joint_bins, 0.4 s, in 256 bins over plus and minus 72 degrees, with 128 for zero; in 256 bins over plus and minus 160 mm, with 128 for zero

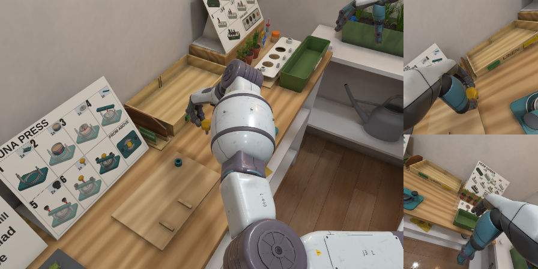R joints 147 69 -63 118 91 -103 47, 587 -338 1226, 0 0 -100, 100 0 0, 119, tips 21 -14 152, 30 130 154, 6 130 155. L joints 150 52 -97 105 75 -80 62, 799 236 1064, -1 0 -100, -99 -15 1, 30, tips 22 -32 153, 34 -82 155, 9 -83 155. Torso joints 281. Camera 316 822 1756, 47 -54 -70, -76 -65 0

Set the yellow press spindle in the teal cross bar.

128 128 128 128 128 128 128 255 128 128 128 128 128 128 128 128 128 134 108 128 132 132 103 174 33 127 130 128 128 127 128 128 127 128 128
